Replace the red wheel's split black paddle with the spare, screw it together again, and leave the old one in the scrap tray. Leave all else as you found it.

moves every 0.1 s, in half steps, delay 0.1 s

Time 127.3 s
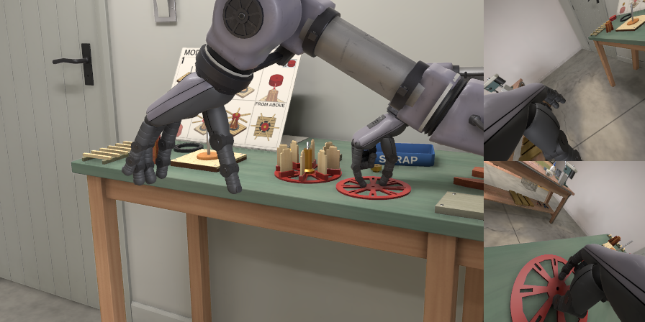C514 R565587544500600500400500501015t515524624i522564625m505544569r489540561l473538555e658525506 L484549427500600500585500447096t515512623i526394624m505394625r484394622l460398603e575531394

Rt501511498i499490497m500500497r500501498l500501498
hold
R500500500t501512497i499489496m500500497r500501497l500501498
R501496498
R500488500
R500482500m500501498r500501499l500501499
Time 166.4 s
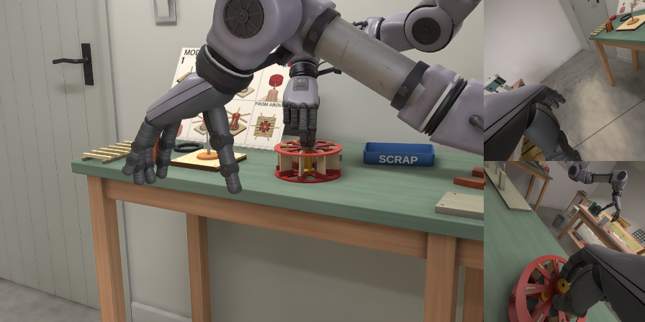C514 R536571574498600501505501400027t515526624i522568625m505568625r489540566l473538559e586505543 L484549427500600500585500447096t515512623i526394624m505394625r484394622l460398603e575531394

R498496499500426497500t500504500i500495500m500496500
R501498498500450497500t500503500i500499500m500496500
R500498500500476497500t500503500m500496500
Rt500501500i500498500m500499500
R500498500501500498500t500505499i500496499m500499499r500500499l500500499
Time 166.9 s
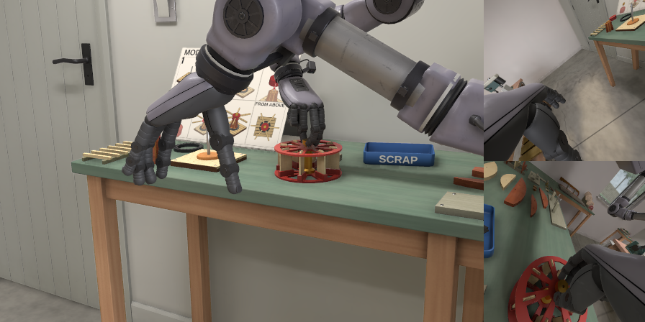C514 R536571574499600500543500410021t515529624i522565626m505564626r489540566l473538559e572495541 L484549427500600500585500447096t515512623i526394624m505394625r484394622l460398603e575531394

Rt501509497i499493498m500496497r500500497l500500497
Rt500508498i500495499m500496498
Rr500500497
R500500500500506500500r500500497l500500498
R500500500500516500500l500500498
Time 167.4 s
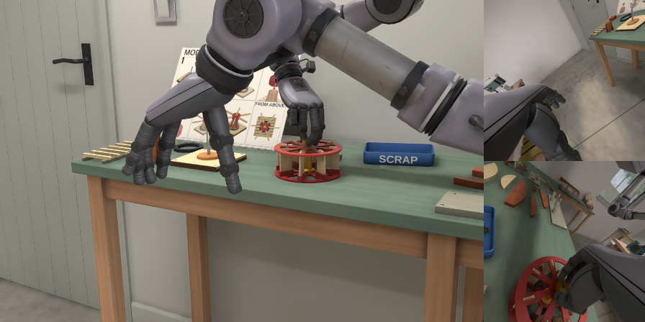C514 R536571574500600500541500409019t515530624i522563626m505564625r489540562l473538556e573496541 L484549427500600500585500447096t515512623i526394624m505394625r484394622l460398603e575531394

R500502500500530500500t501507498r500500497l500500498
R500504500500542500500r500501497l500500498
R500502500500546500500
R500502497499540502500t502508498i500495498m500496499r500501498l500501498
R498502499499534502500t502509498i500494498m500495499r500501498
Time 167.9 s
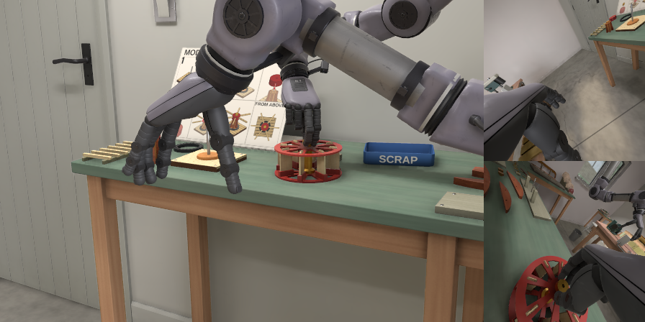C514 R536571574500600500508500400019t515530624i522563625m505563625r488541558l473538553e584504543 L484549427500600500585500447096t515512623i526394624m505394625r484394622l460398603e575531394

R500502500500530500500t502510498l500501498
R500502500500530500500r500501499l500501499
R500502500500528500500r500501499l500501499
R500504500500544500500t500510497l500501499
R498504499502576501500
